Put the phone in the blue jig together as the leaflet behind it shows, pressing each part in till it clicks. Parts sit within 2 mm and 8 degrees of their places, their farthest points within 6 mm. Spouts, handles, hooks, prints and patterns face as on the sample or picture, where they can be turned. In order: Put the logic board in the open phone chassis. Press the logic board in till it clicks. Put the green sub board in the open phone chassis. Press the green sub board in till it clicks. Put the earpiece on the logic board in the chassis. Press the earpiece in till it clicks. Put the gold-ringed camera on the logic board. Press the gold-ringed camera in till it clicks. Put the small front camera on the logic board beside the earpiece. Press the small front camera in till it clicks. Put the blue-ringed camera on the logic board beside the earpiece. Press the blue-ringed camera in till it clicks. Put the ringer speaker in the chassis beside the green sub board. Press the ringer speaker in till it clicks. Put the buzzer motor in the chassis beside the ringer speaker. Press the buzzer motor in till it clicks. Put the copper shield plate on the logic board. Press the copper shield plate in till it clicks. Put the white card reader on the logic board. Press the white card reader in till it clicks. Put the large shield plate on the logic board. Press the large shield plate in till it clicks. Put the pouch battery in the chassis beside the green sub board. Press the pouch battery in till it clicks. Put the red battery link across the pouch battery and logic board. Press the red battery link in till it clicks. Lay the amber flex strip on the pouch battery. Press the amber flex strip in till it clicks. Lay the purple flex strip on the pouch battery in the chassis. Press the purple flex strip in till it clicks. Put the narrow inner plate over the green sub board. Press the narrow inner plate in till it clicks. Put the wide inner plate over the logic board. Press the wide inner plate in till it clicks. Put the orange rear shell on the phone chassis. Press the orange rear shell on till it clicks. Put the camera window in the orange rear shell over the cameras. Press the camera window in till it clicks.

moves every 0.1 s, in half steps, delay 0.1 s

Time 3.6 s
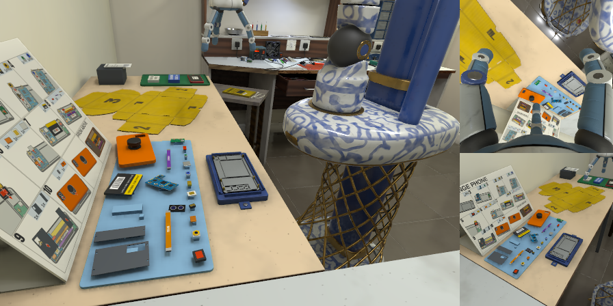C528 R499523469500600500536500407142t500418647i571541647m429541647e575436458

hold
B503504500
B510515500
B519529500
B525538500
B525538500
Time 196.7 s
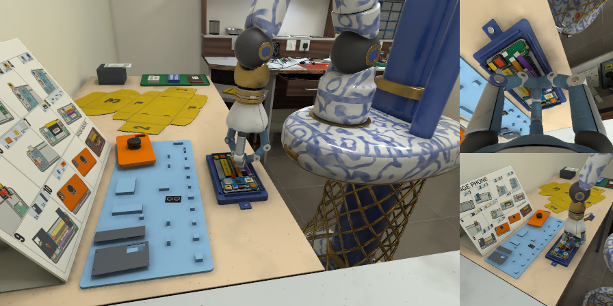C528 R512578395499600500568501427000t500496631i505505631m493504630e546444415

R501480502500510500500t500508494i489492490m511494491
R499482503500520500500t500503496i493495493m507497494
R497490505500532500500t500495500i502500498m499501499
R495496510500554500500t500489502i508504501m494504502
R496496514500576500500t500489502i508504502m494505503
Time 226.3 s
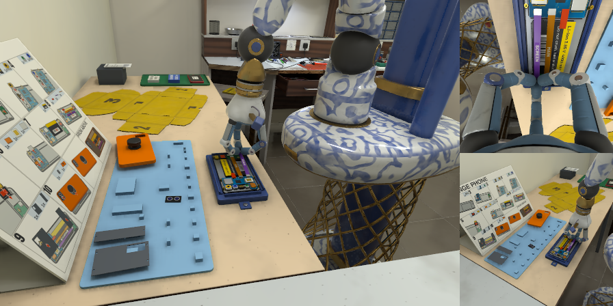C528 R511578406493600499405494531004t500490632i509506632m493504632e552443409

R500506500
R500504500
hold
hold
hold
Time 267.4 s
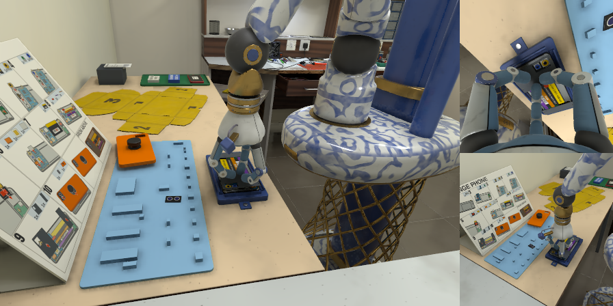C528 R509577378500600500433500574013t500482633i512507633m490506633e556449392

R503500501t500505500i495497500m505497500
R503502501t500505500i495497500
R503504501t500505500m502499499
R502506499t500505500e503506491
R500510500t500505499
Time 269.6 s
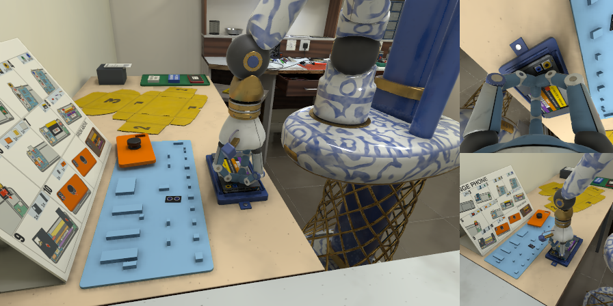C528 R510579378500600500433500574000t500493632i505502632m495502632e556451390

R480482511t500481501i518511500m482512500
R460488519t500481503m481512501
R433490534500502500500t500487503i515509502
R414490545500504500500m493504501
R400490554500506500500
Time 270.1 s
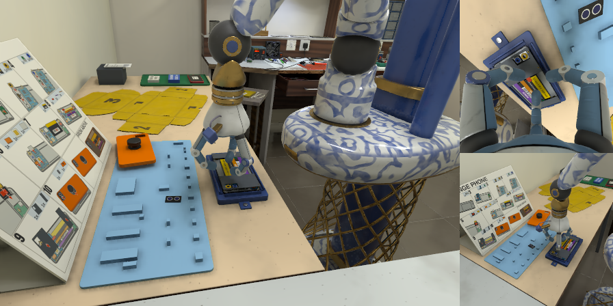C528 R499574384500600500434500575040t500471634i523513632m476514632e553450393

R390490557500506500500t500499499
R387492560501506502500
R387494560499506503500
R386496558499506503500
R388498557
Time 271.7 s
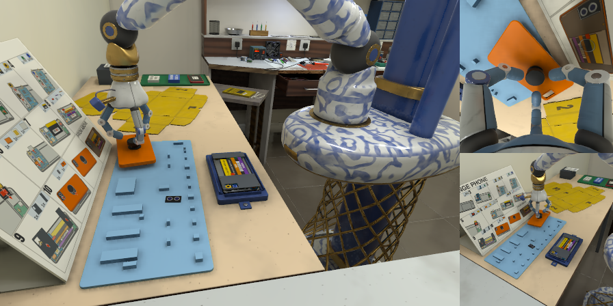C528 R444574414499600499441500581044t500470633i526515632m474515633e515473403

R502504499
R504510499
R504514499
R502514499
R500514500
R500512500
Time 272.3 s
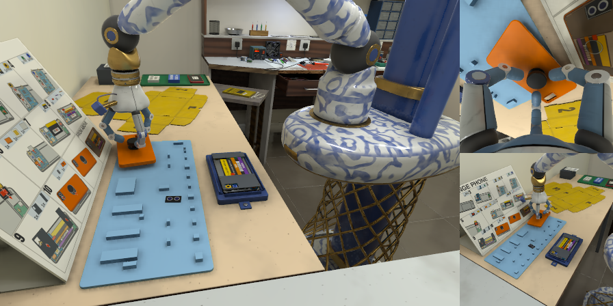C528 R444577414500600499441500581044t500470633i526515632m474515633e515474403

R500506500
R500502500
Rt500504500i498499500m502499500
Rt500506500i496498500m504498500
Rt500506500i496498500m504498500
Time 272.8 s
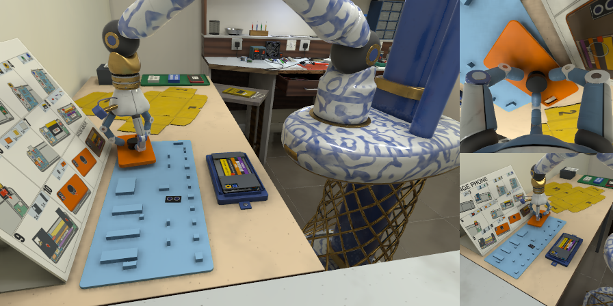C528 R444578413499600499441500581043t500471633i526515632m475515633e514474403

Rt500504500i496498500m504498500
Rt500503500i496498500m504497500
Rt500503500i496498500m504497500
Rt500498500i498499500m500500499
Rt500500498i497498498m504498497
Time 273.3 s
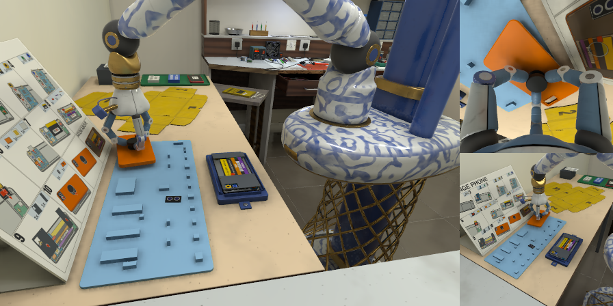C528 R444578413499600499441500581031t500477633i520512633m479512633e514474403

Rt500504497i494496496m507496496
hold
hold
Ri495498497
Rm505497497
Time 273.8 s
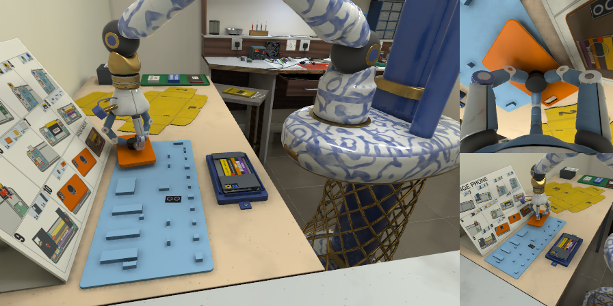C528 R444578413499600499441500581029t500477632i520511632m480511632e514474403

Rt500503498
hold
R500498500
R500492500
R500486500
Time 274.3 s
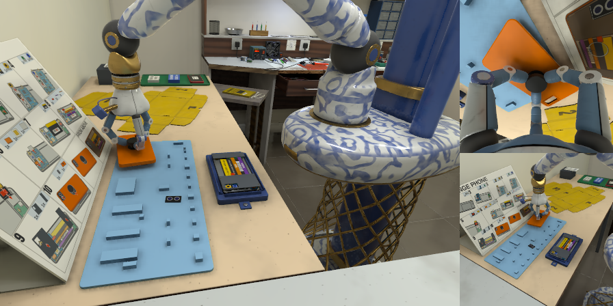C528 R444578413499600499441500581029t500477632i520511632m480511632e514474403

R502482499
R504480499502496499500e510492492
R513484496502480499500e515486493
R526490489500462500500
R544492486500440500500
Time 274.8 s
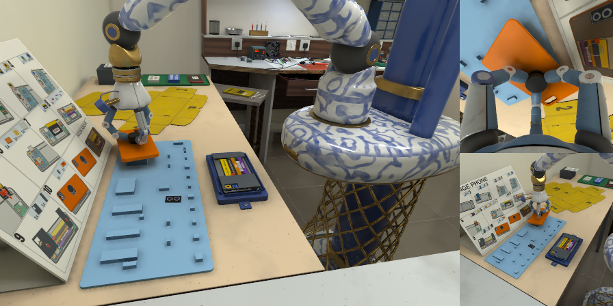C528 R446574413500600500436500577029t500477632i520511632m480511632e516472402

R561492480499420498500t500504498i494497497m507496496
R572492475499404498500t500505498i493496496m508495496
R575494473499396498500i492496496
R579494472499394498500
R579494472499392498500
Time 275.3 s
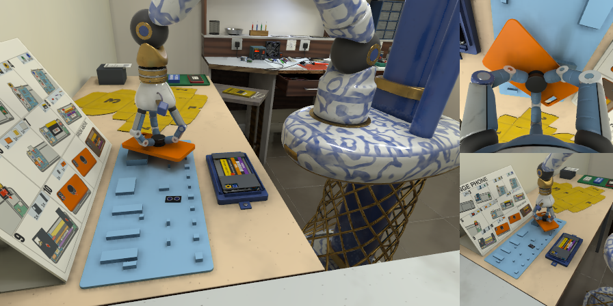C528 R463573406500600500400500503029t500477632i519510631m481511632e526460406

R577496473499392498500
R577498473501392497500
R579498472501392497500
R579498472499392498500
R577500473499394498500
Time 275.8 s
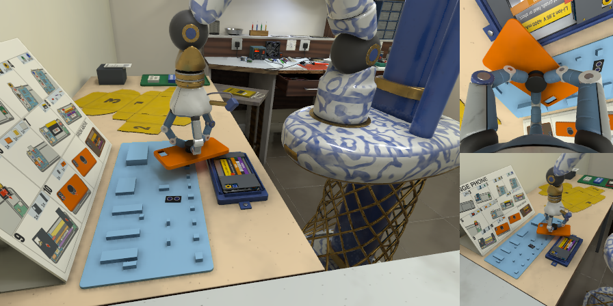C528 R482572400500600500435500424029t500477632i519510631m480510632e536450412

R577502473501394497500
R574502474501400497500e532484507
R567502478499410498500e527486504
R553504483499428498500
R538504488499448498500
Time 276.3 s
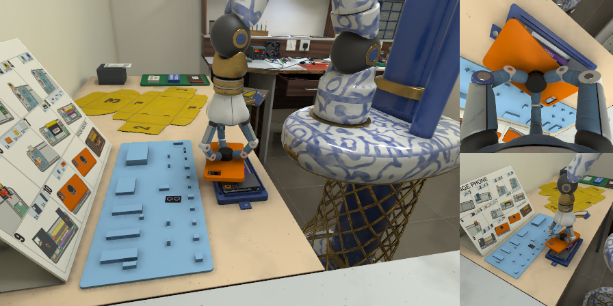C528 R503573392500600501529501404029t500477632i519510631m480510632e544445415

R519508494499472498500
R506512498
Rt500503499i496498498m505497497
hold
hold
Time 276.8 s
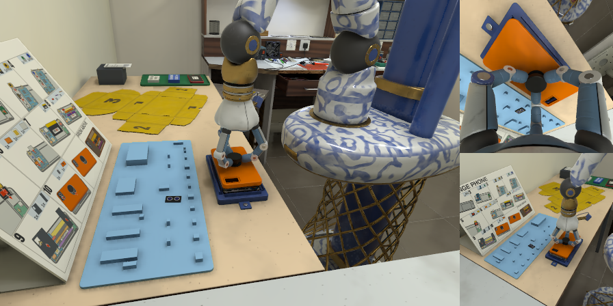C528 R507575391501600501546501411029t500477632i519511632m480510632e544445415

hold
hold
R499500498501500504500
R501500496
R501506497501502504500
R500512500
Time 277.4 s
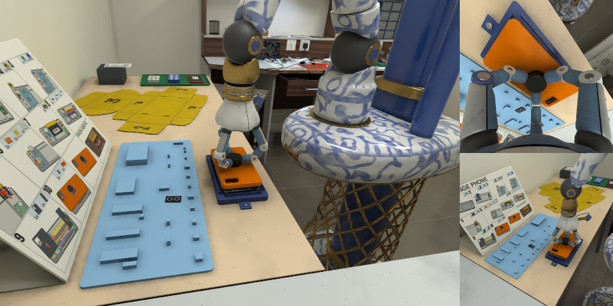C528 R507575390499600501546502411029t500477632i520511632m480510632e545444414

R500512500
R500508500i497498499m504497498
Rt500501499i499499499m501499499
Rt500499500i500501500m499500500
R500500500t500499500i501501500m499501500
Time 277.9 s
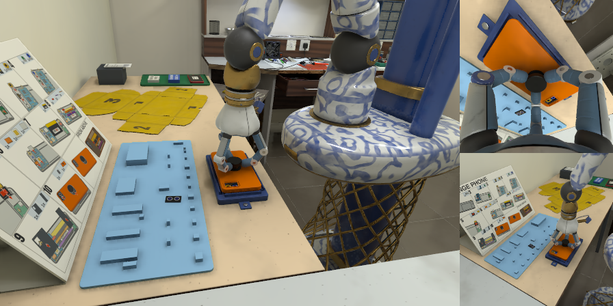C528 R507577390498600502545502411031t500476632i520511632m479511632e544445413

Rt500498500i502501500m499501500
Rt500497500i502501500m498501500
Rt500495500i504503500m496503500
Rm496503500
hold
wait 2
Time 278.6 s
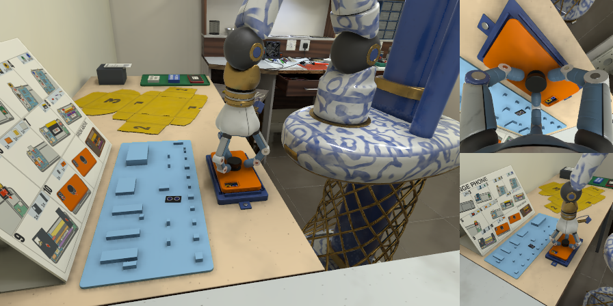C528 R507577390498600502545502411043t500470632i525514632m474515632e543445413

hold
R500498500i501501501
R500488500
R500480500
R500480500
R500484500
hold
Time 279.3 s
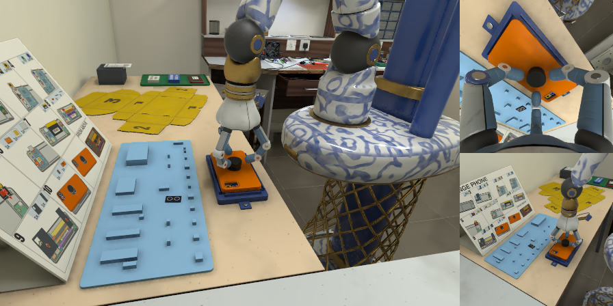C528 R507574390498600502545502411044t500470632i526515633m474515632e546444414

hold
hold
R500498500t500506500i495497500m504498500
hold
Rt500505500i495497500m504498500
R498498501499500498500t500503500i495497500m504498500
